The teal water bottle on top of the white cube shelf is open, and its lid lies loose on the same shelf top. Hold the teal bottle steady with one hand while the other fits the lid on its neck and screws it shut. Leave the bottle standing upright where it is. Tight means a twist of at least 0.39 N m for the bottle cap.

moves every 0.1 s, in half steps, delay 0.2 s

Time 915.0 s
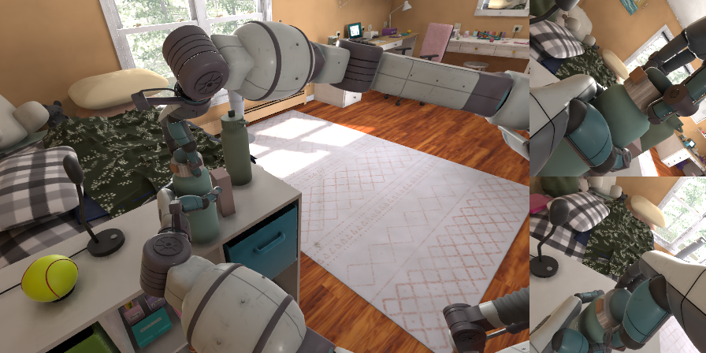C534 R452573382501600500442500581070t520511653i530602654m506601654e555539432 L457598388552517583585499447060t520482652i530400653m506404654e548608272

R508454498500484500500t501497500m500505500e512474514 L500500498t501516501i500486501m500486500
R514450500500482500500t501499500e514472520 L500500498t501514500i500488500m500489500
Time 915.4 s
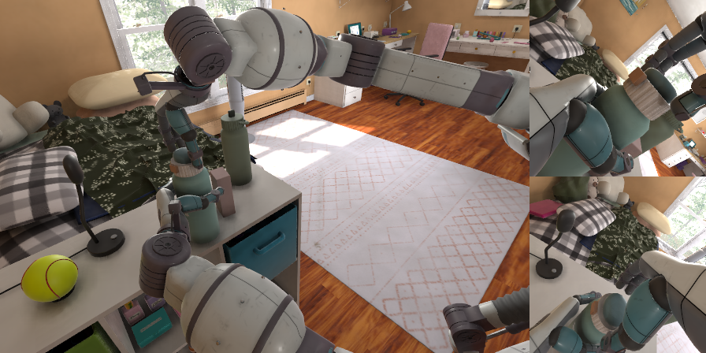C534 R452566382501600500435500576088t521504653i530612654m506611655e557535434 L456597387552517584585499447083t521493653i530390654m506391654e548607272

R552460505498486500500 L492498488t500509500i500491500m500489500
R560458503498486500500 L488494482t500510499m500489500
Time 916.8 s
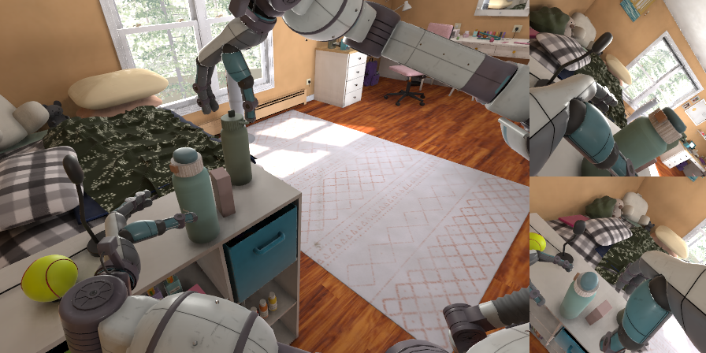C534 R479545383500600500417500556088t521503653i530612654m505612655e571522455 L440592362552517584585500447119t521514652i530371654m506370654e543595274

hold
hold
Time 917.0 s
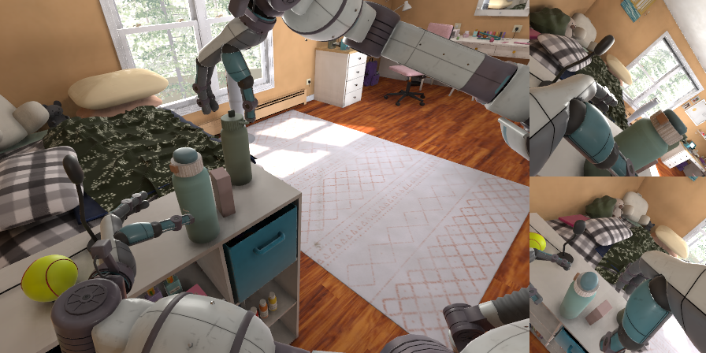C534 R479545383500600500417500556088t521503653i530612654m505612655e571522455 L440592361552517584585499447119t521514652i530371654m506370654e543594275

L500500500
hold
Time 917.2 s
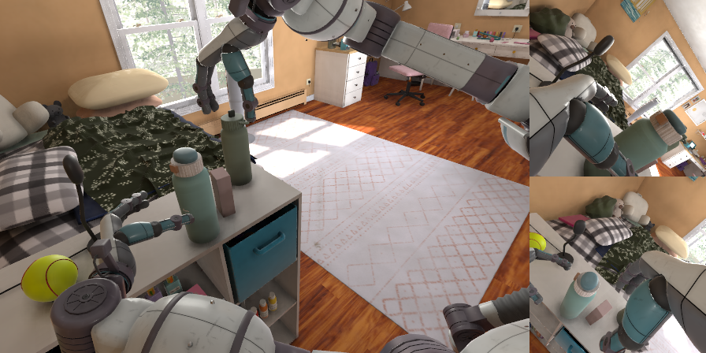C534 R479545383500600500417500556088t521503653i530612654m505612655e571522455 L440592361552517584585499447119t521514652i530371654m506370654e543594275

hold
hold
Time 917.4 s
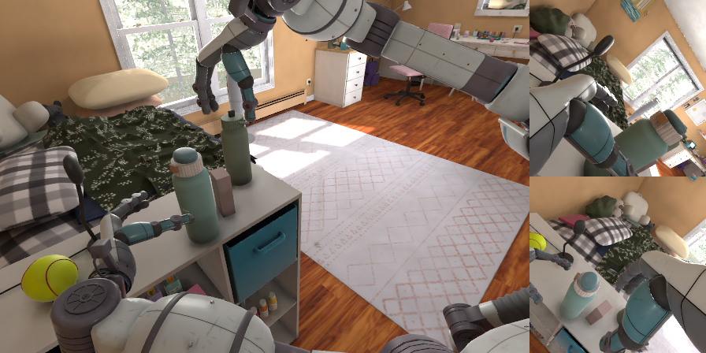C534 R479545383500600500417500556088t521503653i530612654m505612655e571522455 L440592361552517584585499447119t521514652i530371654m506370654e543594275

hold
hold
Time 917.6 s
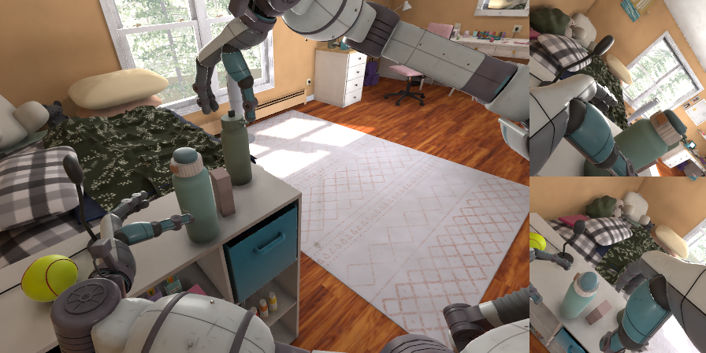C534 R479545383500600500417500556088t521503653i530612654m505612654e571522455 L440592361552517584585499447119t521514652i530371654m506370654e543594275

hold
hold
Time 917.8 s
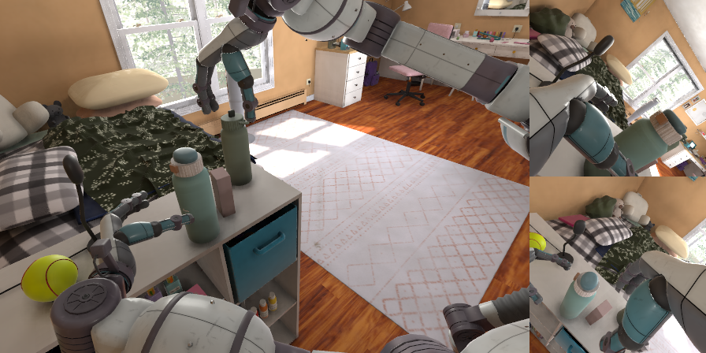C534 R479545383500600500417500556088t521503653i530612654m505612655e571522455 L440592361552517584585499447119t521514652i530371654m506370654e543594275

done
